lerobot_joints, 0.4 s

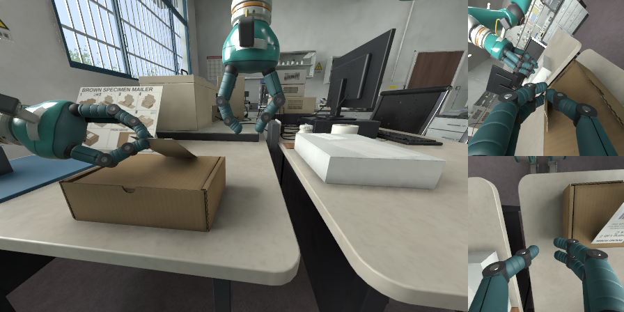R joints 115 36 -64 94 92 -100 -7, 476 18 152, 1 -1 -100, 0 100 -1, 22, tips 0 -20 144, 12 20 146, -12 20 146. L joints 15 87 -10 120 -9 37 103, 418 193 132, 27 -95 -17, -50 1 -86, 0, tips 0 8 145, 12 -6 146, -12 -5 147. Torso joints 371. Base. Head 7 18. Camera 186 10 187, 94 11 -31, 12 -99 0
{"right_j1.pos": 114.7, "right_j2.pos": 36.1, "right_j3.pos": -64.3, "right_j4.pos": 94.3, "right_j5.pos": 91.6, "right_j6.pos": -100.3, "right_j7.pos": -6.8, "right_grip.pos": 18, "right_thumb_x.pos": 0.0, "right_thumb_y.pos": -19.6, "right_thumb_z.pos": 144.2, "right_index_x.pos": 11.5, "right_index_y.pos": 19.7, "right_index_z.pos": 145.9, "right_middle_x.pos": -11.5, "right_middle_y.pos": 20.3, "right_middle_z.pos": 146.0, "left_j1.pos": 15.1, "left_j2.pos": 87.1, "left_j3.pos": -9.7, "left_j4.pos": 119.8, "left_j5.pos": -8.7, "left_j6.pos": 37.5, "left_j7.pos": 102.5, "left_grip.pos": 0, "left_thumb_x.pos": 0.0, "left_thumb_y.pos": 7.5, "left_thumb_z.pos": 145.2, "left_index_x.pos": 11.5, "left_index_y.pos": -5.5, "left_index_z.pos": 146.3, "left_middle_x.pos": -11.5, "left_middle_y.pos": -5.5, "left_middle_z.pos": 147.0, "t1.pos": 371.0, "forward.pos": 0.0, "left.pos": 0.0, "turn_left.pos": 0.0, "pan.pos": 6.8, "tilt.pos": 18.3}

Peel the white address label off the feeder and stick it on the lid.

{"right_j1.pos": 118.8, "right_j2.pos": 19.0, "right_j3.pos": -66.6, "right_j4.pos": 74.5, "right_j5.pos": 87.8, "right_j6.pos": -98.4, "right_j7.pos": -9.5, "right_grip.pos": 16, "right_thumb_x.pos": 0.0, "right_thumb_y.pos": -20.9, "right_thumb_z.pos": 145.4, "right_index_x.pos": 11.5, "right_index_y.pos": 20.4, "right_index_z.pos": 146.7, "right_middle_x.pos": -11.5, "right_middle_y.pos": 20.4, "right_middle_z.pos": 146.9, "left_j1.pos": 23.7, "left_j2.pos": 92.1, "left_j3.pos": -21.6, "left_j4.pos": 118.3, "left_j5.pos": -6.7, "left_j6.pos": 39.5, "left_j7.pos": 118.8, "left_grip.pos": 0, "left_thumb_x.pos": 0.0, "left_thumb_y.pos": -2.0, "left_thumb_z.pos": 141.0, "left_index_x.pos": 11.5, "left_index_y.pos": 1.5, "left_index_z.pos": 143.3, "left_middle_x.pos": -11.5, "left_middle_y.pos": 1.2, "left_middle_z.pos": 144.4, "t1.pos": 371.0, "forward.pos": 0.0, "left.pos": 0.2, "turn_left.pos": 0.0, "pan.pos": 6.8, "tilt.pos": 18.2}
